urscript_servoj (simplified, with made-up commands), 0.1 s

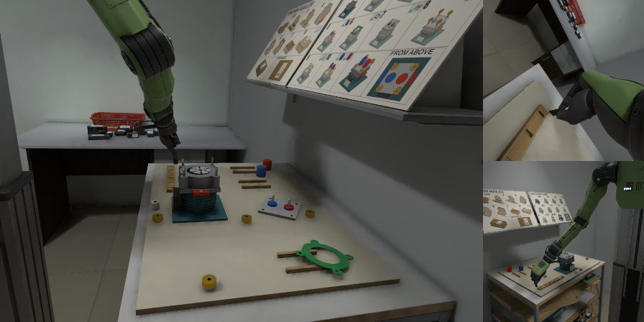R joints -26 34 90 -28 12, 325 -432 878, 3 -40 -92, 100 9 -1, 0, tips 15 40 124, 16 54 126, 7 43 66, -10 41 58. Torso joints 932. Base. Camera -718 -388 1193, 92 -26 -30, -25 -97 7
servoj([-0.4583, 0.5996, 1.5761, -0.4908, 0.2086])
rq_move(255)
set_thumb([0.015, 0.040, 0.124])
set_index([0.016, 0.054, 0.126])
set_middle([0.007, 0.043, 0.066])
set_ring([-0.010, 0.041, 0.058])
set_torso([0.932])
set_base([0.000, 0.000, 0.0000])

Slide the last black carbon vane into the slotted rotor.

servoj([-0.4965, 0.6525, 1.6801, -0.6356, 0.3462])
set_thumb([0.016, 0.048, 0.122])
set_index([0.017, 0.045, 0.123])
set_middle([0.007, 0.044, 0.065])
set_ring([-0.010, 0.042, 0.057])
set_base([0.000, 0.000, -0.0004])
